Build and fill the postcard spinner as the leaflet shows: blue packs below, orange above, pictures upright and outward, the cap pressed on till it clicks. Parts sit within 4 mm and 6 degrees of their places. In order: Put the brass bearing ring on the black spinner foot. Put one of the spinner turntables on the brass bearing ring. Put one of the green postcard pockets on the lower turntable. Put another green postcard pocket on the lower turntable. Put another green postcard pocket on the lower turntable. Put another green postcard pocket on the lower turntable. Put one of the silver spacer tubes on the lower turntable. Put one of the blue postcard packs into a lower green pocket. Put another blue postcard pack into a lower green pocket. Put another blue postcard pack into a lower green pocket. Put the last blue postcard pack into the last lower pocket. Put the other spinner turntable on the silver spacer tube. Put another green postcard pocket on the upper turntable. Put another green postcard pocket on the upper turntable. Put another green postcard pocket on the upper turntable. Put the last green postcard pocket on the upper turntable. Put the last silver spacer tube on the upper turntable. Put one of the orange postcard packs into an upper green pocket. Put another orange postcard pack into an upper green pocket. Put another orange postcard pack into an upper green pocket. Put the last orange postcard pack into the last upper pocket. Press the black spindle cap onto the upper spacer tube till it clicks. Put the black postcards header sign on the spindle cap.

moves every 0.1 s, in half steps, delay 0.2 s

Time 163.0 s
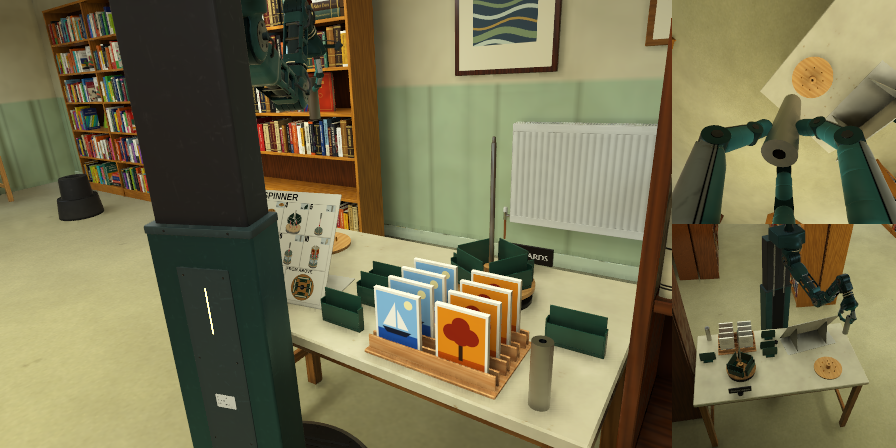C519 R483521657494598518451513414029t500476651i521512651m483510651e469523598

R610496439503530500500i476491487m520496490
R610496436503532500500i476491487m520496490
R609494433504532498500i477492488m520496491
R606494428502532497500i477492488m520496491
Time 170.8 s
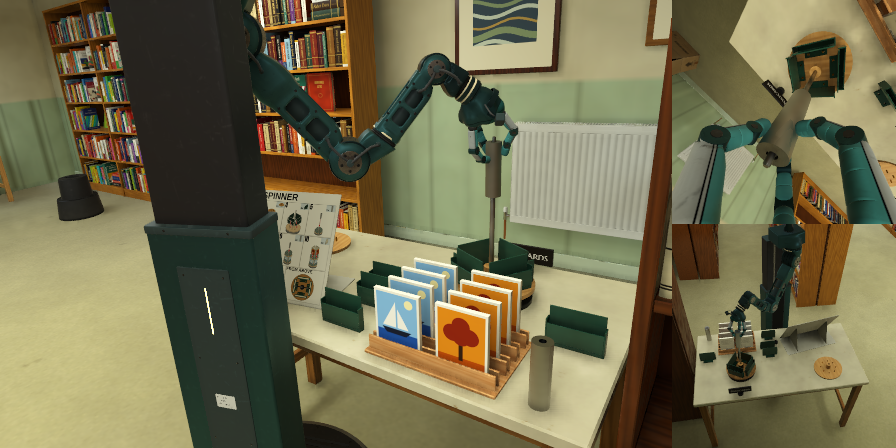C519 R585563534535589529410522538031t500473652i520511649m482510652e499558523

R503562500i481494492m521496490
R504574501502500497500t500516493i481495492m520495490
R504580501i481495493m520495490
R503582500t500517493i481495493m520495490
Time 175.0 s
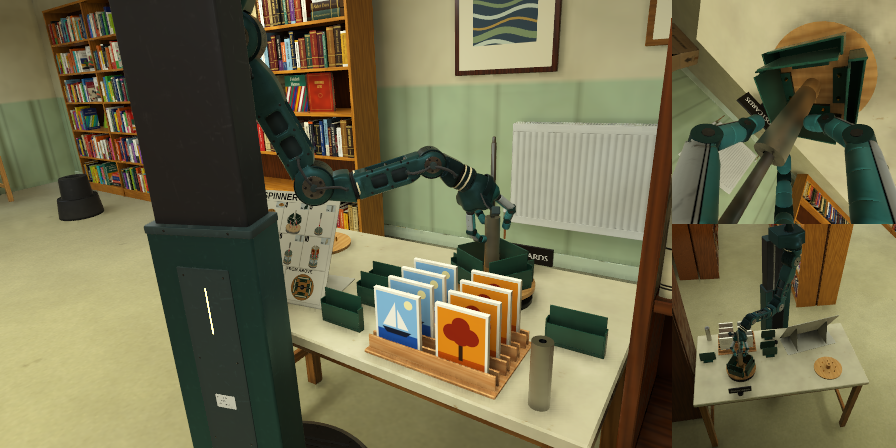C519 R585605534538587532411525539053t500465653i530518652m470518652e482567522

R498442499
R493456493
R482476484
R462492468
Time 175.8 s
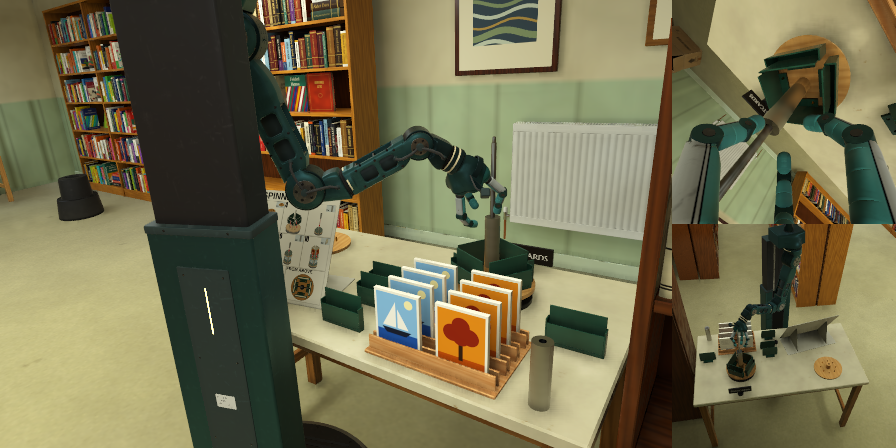C519 R573593524539586533412525541048t500469652i528516652m472516652e474570520

R448474480533526506500t500504500i496498500m504498500
R454466492544536507500t500503500i496498500m504498500
R460460501550540509500t500504499i495497499m505497499
R470458508553540509500t500501500i499499500m501499500
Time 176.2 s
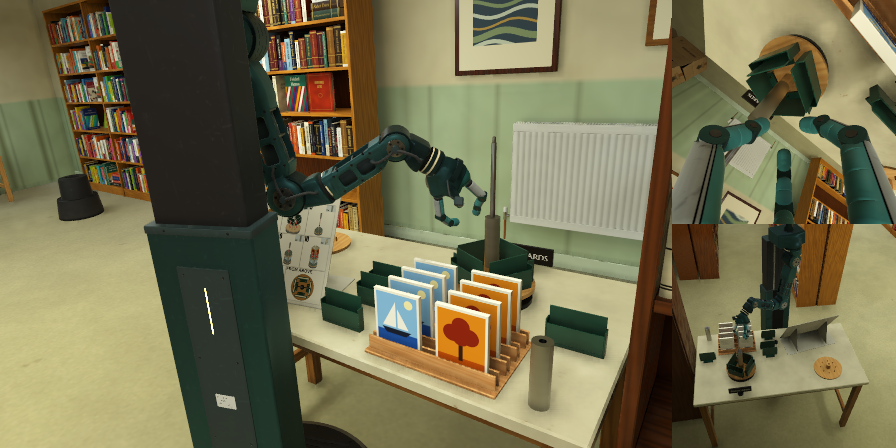C519 R562587521544577546422507563038t500473652i524514652m476514652e465572519

R477458508554540507500t500504499i496498499m504498499
R483460510556540508500t500499501i500500501m500500501
R486458509556540508500
R489460509556538508500
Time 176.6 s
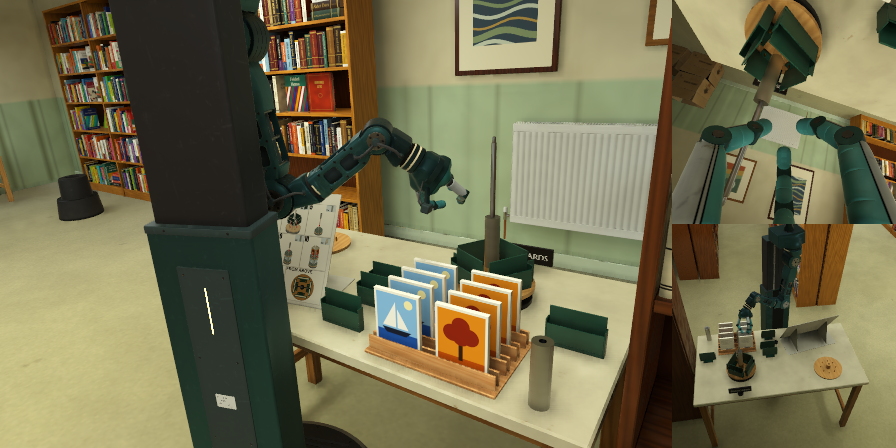C519 R558579522555561557441480578032t500476652i521512652m479512652e461573519

R491462506556538508500t500499500
R493462503556540508500
R494464501555540510500
R498468496555540510500
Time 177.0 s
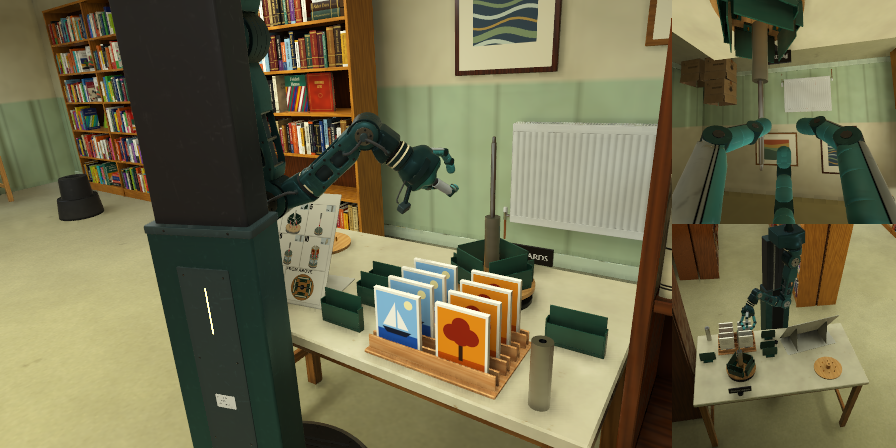C519 R556570524569540560466445576035t500474653i522513653m478513653e458573519

R500470493555540510500
R501474488553540511500
R502478484553540511500
R501482481553542511500
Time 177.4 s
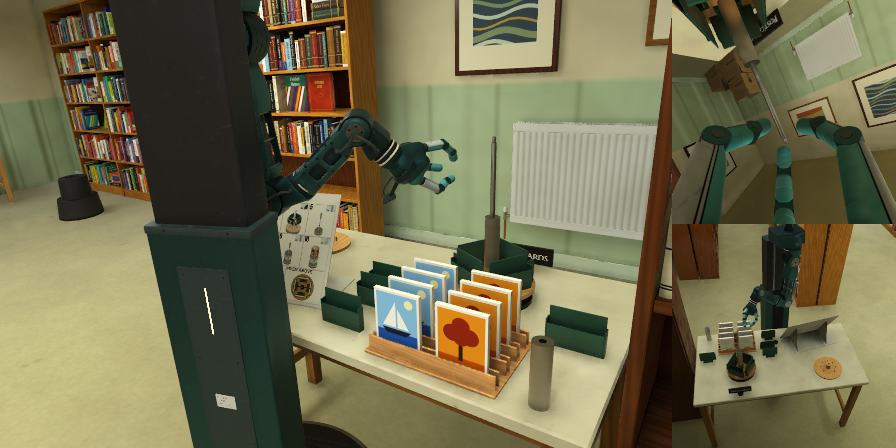C519 R556563522583524550491417555035t500474653i522513653m478513653e456573520

R501486478552542513500
R499492477551542515500
R501496474551542515500
R500502473550544516500
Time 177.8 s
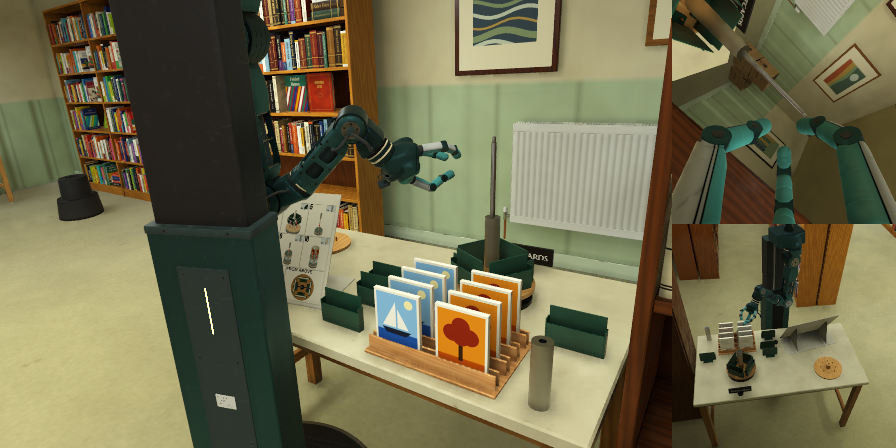C519 R557560516595517527513402514035t500474653i522513653m478513653e455573520

R501506471550544516500
R499510470550544516500
R498516469549546518500
R497520470548546519500
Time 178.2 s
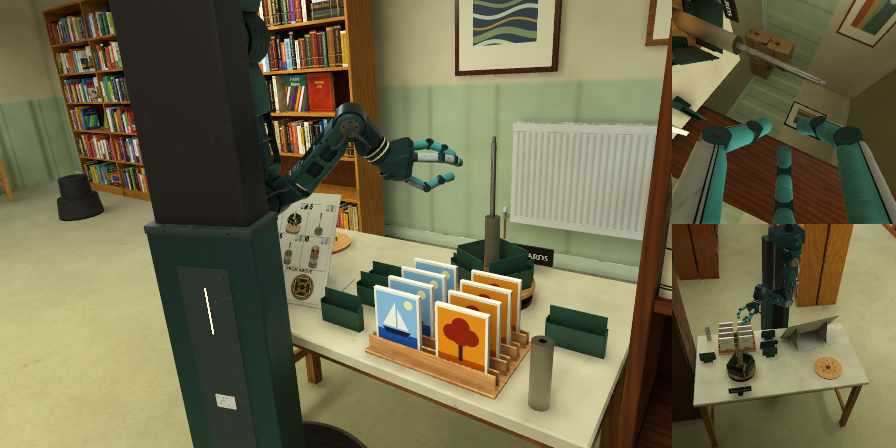C519 R557561511598521506522405478035t500474653i522513653m478513653e455573520

R496524475546544521500
R494528474546546521500
R493530475546546521500
R494532478545546523500
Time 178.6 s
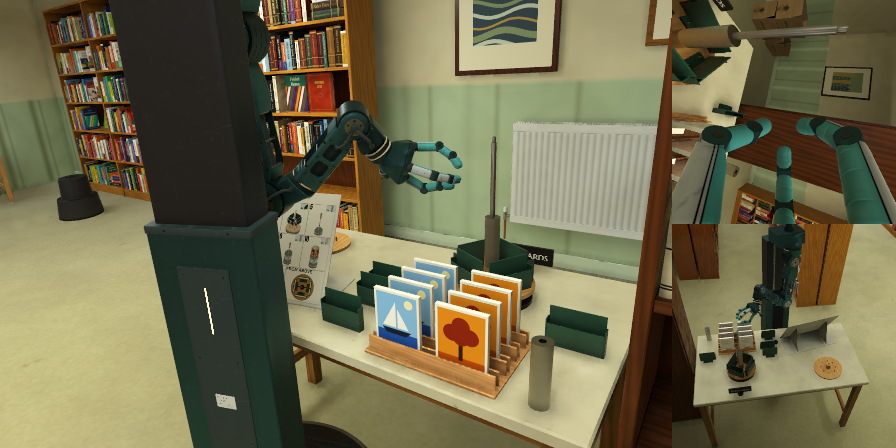C519 R556567504591537483521423440035t500474653i522513653m478513653e458573519

R492534480544546524500
R490536483544546524500
R491536486545546527500
R490536490542546528500
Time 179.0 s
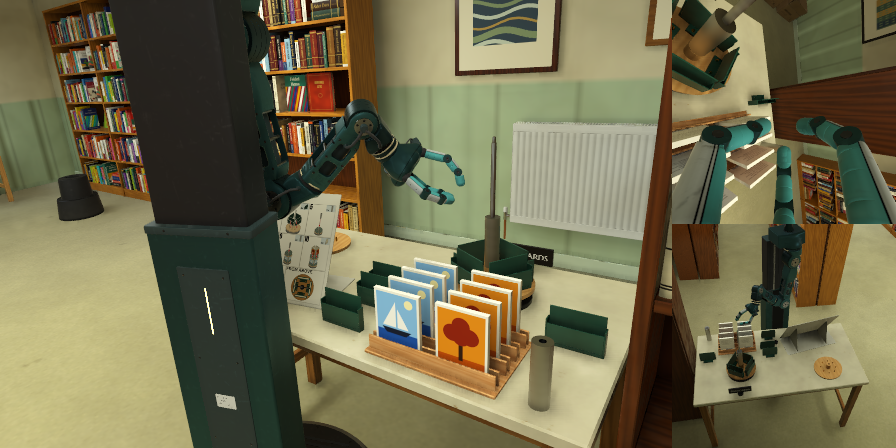C519 R553576499573562470504453412035t500474653i522513653m478513653e462572518

R489536492542546528500
R487536498542546530500
R487534501541546532500
R488532503540546534500
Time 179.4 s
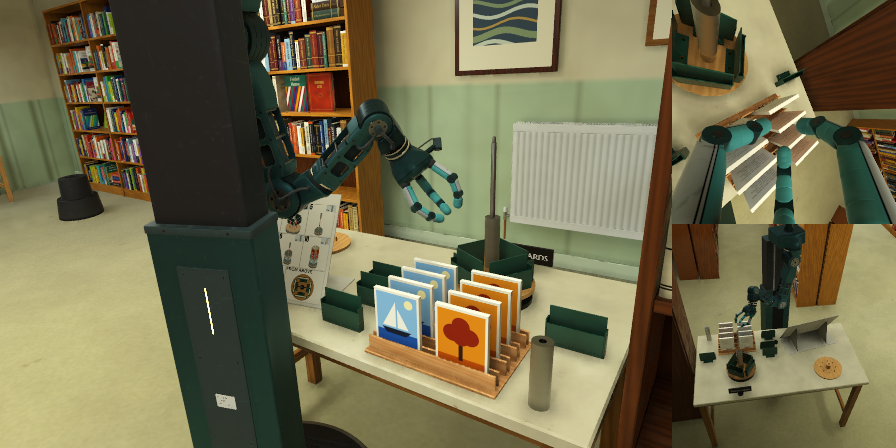C519 R550583498550582471483477404035t500474653i522513653m478513653e469571515

R488532503537546534500
R485530507536544536500
R486530509534540534500
R489534509529534531500
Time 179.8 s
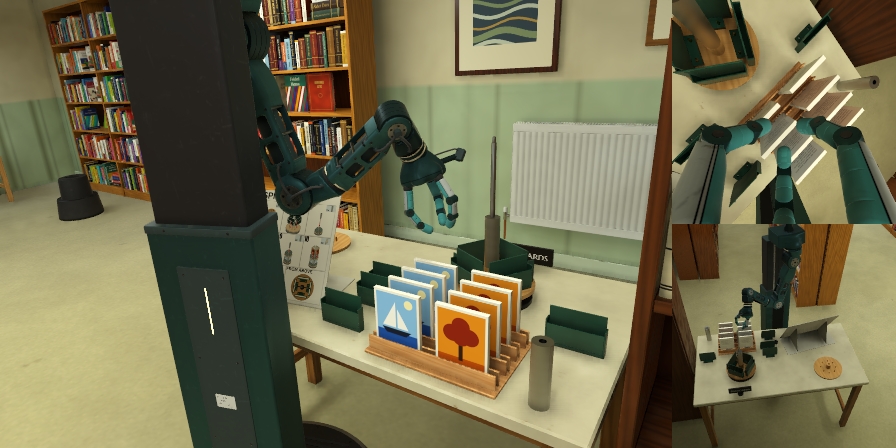C519 R547590499520597485455495411035t500474653i522513653m478513653e475569512

R493540507521528525500
R494538505514518515500
R498528503
R497516500502502501500
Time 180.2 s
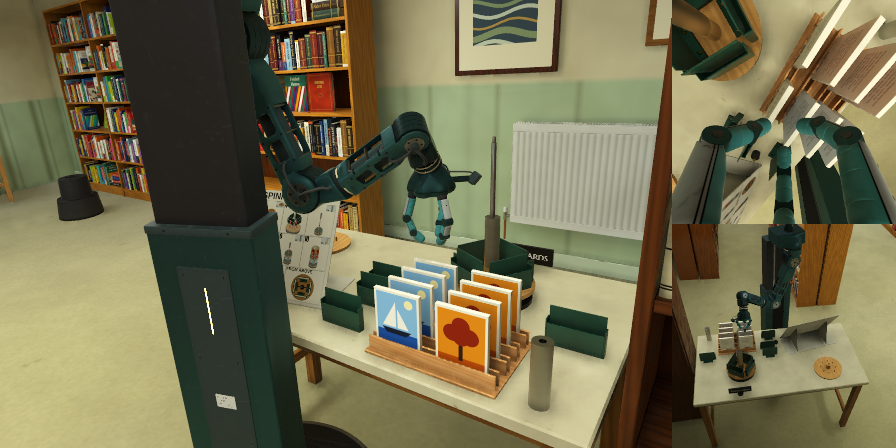C519 R545598501500600499438500421035t500474653i522513653m478513653e478568510

hold
hold
hold
R502514504
R504528508
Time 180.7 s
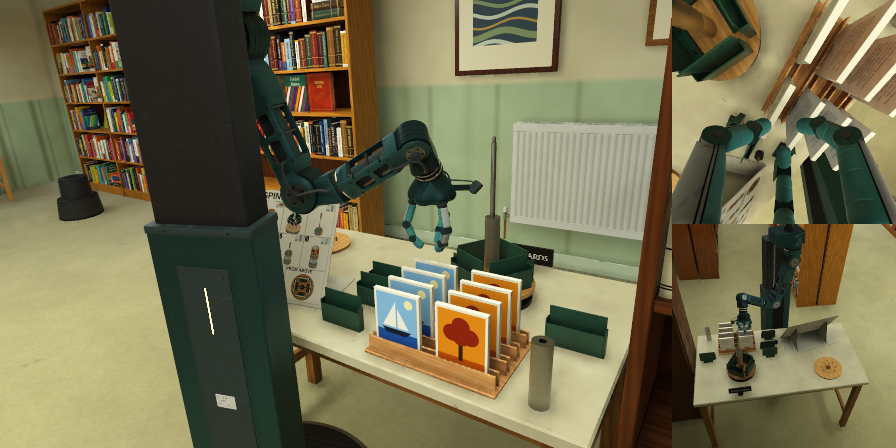C519 R544600501500600500437500422035t500474653i522513653m478513653e477568511

R506544509498498499500
R505552506
R502550504
R500540503t500503500i497498500m503498500
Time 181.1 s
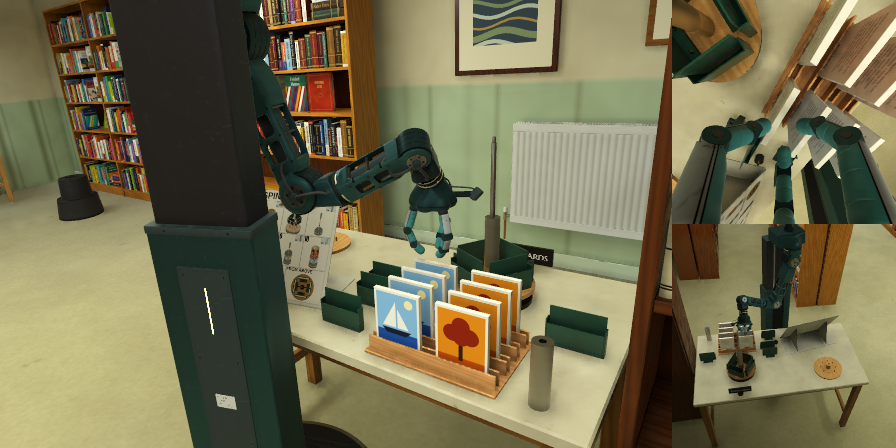C519 R545607503500600500438500422035t500474653i522513653m478513653e475569512

R500528500t500505500i495497500m505497500
R500518500t500505500
R500508500t500505500i495497500m505497500
Rt500505500i495497500m505497500
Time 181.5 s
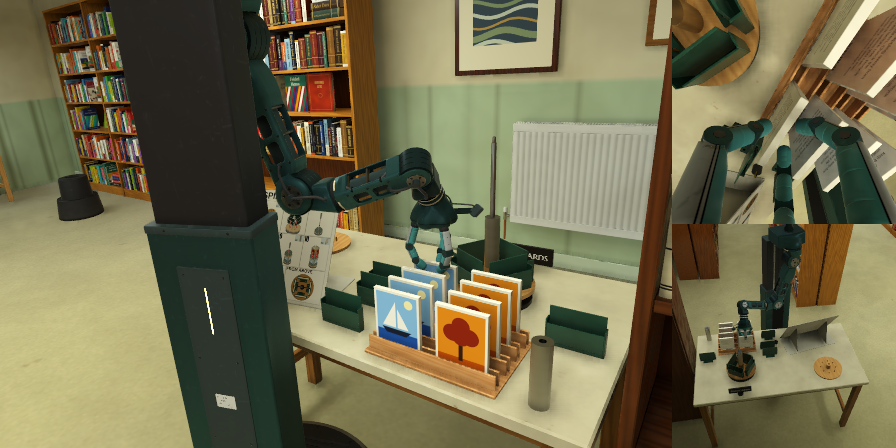C519 R545615503500600499438500421028t500477653i519511653m481511653e474569513

Rt500505500i495497500m505497500
R500500500t500505500i495497500m506497500
Rt500505500i495497500m506497500
Rt500500499i494497499m502499499
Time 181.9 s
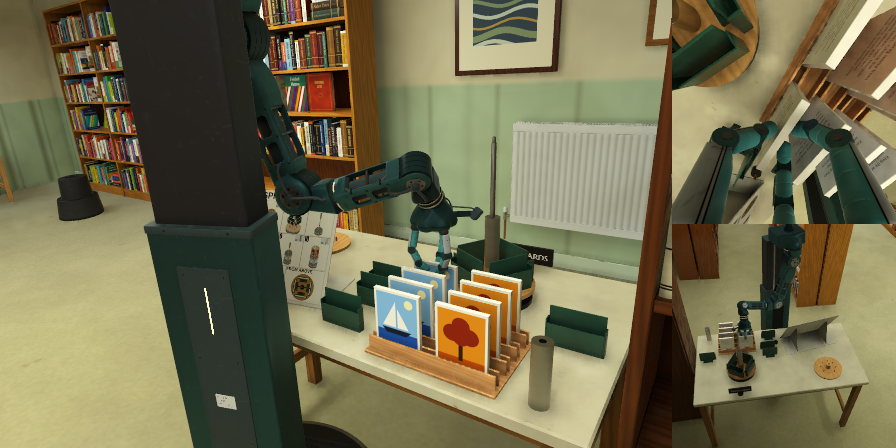C519 R545615503500600499438500422016t500483653i514508653m486508653e474569513

Rt500500499i494496499
Ri493496499
Rt500504498i496498497m504497498
Rt500511495i490494493m511493494
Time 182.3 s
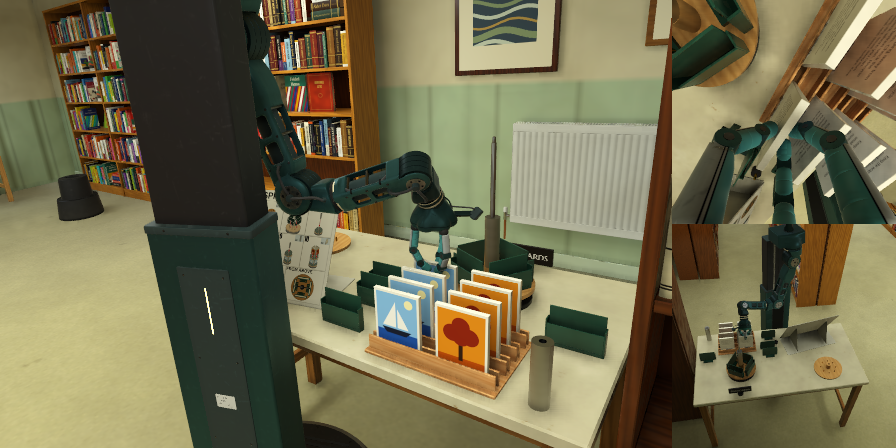C519 R545615503500600499438500422012t500482653i510506654m488507653e474569513

Rt500516492i484491488m518490489
Rt500518491i483490488m517490489
Rm514492491
Rt500517492i486491490m513492492
